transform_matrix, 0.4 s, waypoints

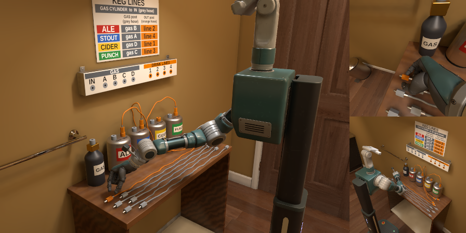R 570 200 57, -4 61 -79, 98 -13 -15, 12, tips 15 27 124, 15 66 125, 6 43 74, -10 40 66, -22 39 59. Base. Camera -152 961 727, 46 -83 -32, -87 -49 1
matrix: 0.195 0.980 -0.040 0.570 0.784 -0.131 0.607 0.200 0.590 -0.150 -0.794 0.057; gripper: 0.012; thumb: 0.015 0.027 0.124; index: 0.015 0.066 0.125; middle: 0.006 0.043 0.074; ring: -0.010 0.040 0.066; little: -0.022 0.039 0.059
base: 0.000 0.000 0.000

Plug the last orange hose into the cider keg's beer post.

matrix: 0.195 0.980 -0.040 0.587 0.784 -0.132 0.606 0.203 0.589 -0.149 -0.794 0.011; gripper: 0.013; thumb: 0.014 0.028 0.124; middle: 0.007 0.044 0.073; little: -0.021 0.039 0.058
